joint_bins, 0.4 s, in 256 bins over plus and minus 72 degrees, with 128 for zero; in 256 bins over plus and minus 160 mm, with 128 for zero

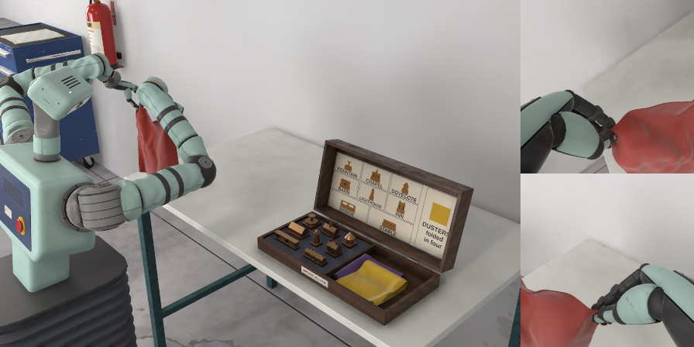R joints 94 18 -37 96 89 -125 129, 505 114 292, 3 43 -90, 100 0 4, 0, tips 12 37 105, 19 42 105, 3 40 106. L joints 117 103 -87 111 121 -70 60, 505 323 291, 4 -26 -97, -100 -1 -4, 0, tips 13 -45 100, 19 -47 105, 4 -44 105. Torso joints 202. Base. Camera -414 -1411 953, 58 69 -43, 76 -66 -3

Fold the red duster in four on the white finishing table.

128 128 128 128 128 128 128 0 128 128 128 128 128 128 128 128 128 128 128 128 128 128 128 128 0 128 128 128 128 128 128 128 128 128 128 128 128 128
